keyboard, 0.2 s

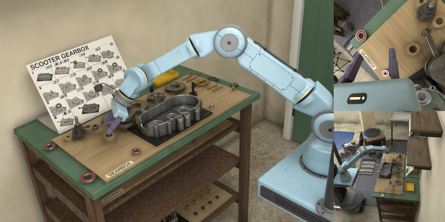R -263 709 1192, -65 75 -15, -22 0 97, 64. Camera 847, -4 50 87, 100 8 0

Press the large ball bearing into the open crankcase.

> a21 f21 s37 i1 l3
